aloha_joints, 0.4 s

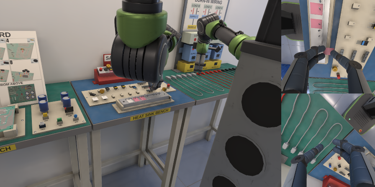R joints 11 -13 116 -22 -70 -145, 420 -329 113, 0 0 -100, -71 71 0, 24, tips 0 -21 145, 12 20 146, -12 20 146. L joints -46 -1 96 -30 -68 -129, 413 -53 64, 0 0 -100, 100 0 0, 12, tips 0 15 146, 12 -15 147, -12 -15 147. Torso joints 732. Base. Camera -227 386 392, 77 -46 -43, -48 -87 7
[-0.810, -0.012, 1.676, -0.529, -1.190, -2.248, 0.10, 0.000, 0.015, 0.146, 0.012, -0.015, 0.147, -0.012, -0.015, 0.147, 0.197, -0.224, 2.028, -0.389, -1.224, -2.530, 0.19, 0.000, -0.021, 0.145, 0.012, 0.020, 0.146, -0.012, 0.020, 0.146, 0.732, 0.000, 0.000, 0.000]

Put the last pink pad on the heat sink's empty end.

[-0.920, -0.024, 1.689, -0.568, -1.249, -2.150, 0.00, 0.000, 0.010, 0.144, 0.012, -0.013, 0.146, -0.012, -0.010, 0.145, 0.196, -0.223, 2.027, -0.389, -1.224, -2.530, 0.19, 0.000, -0.021, 0.145, 0.012, 0.020, 0.146, -0.012, 0.020, 0.146, 0.732, 0.000, 0.000, 0.000]
